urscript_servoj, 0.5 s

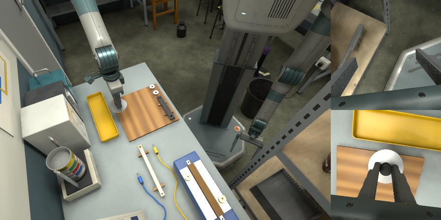R joints 64 86 -102 120 -117 59 -89, 373 -518 967, 5 -5 -100, -74 -67 0, 26. L joints -9 1 -13 29 -1 8 1, 239 188 459, 46 -12 -88, -22 -97 1, 128. Torso joints 927. Base. Camera 827 -157 1667, -55 -16 -82, -26 97 -2
servoj([1.1249, 1.4978, -1.7776, 2.0932, -2.0481, 1.0348, -1.5523]) # right
rq_move(203) # right
servoj([-0.1551, 0.0249, -0.2255, 0.5138, -0.0216, 0.1384, 0.0231]) # left
rq_move(0) # left
set_torso([0.927])
set_base([0.000, 0.000, 0.0000])

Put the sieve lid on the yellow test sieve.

servoj([1.3164, 1.2937, -1.6603, 1.9269, -1.8307, 1.2800, -1.6101]) # right
rq_move(225) # right
servoj([-0.1542, 0.0242, -0.2249, 0.5107, -0.0219, 0.1409, 0.0226]) # left
set_base([0.000, 0.000, -0.0003])
